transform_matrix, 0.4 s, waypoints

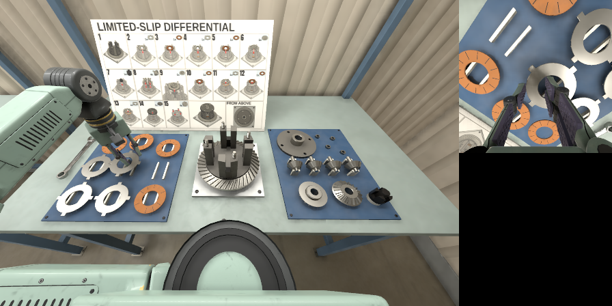R 565 341 52, 1 0 -100, -70 71 0, 35. Base. Head 0 50. Camera 233 0 459, 64 0 -77, 0 -100 0
matrix: -0.713 -0.701 0.005 0.565 -0.701 0.713 0.001 0.341 -0.004 -0.003 -1.000 0.052; gripper: 0.035
base: 0.000 0.000 0.000
head: 0.001 0.873

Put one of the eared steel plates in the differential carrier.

matrix: -0.709 -0.705 0.002 0.568 -0.705 0.709 0.000 0.234 -0.001 -0.001 -1.000 0.136; gripper: 0.028
